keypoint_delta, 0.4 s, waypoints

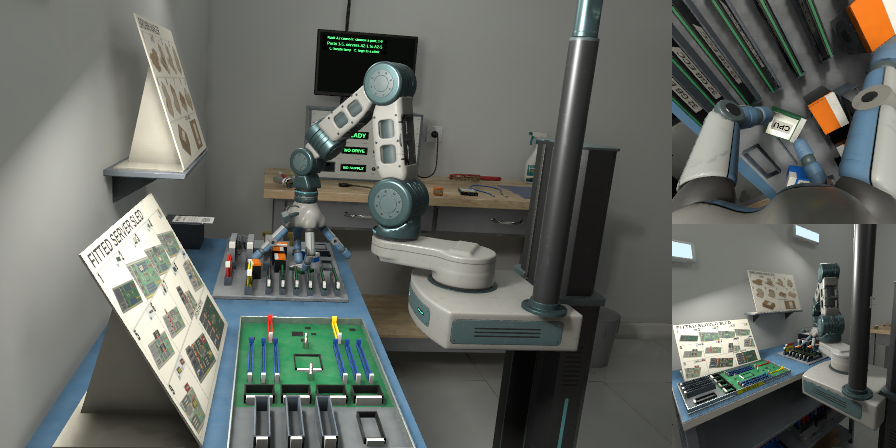R -58 450 1515, 0 100 0, -33 0 94, 46, tips 0 -32 157, 124 0 138, 0 33 158, -124 0 139. Base. Camera 486, 1 22 97, 100 -7 0

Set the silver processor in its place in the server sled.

R500500500496501510503501490t500503500i500500499m500492499r500500500 B500500500
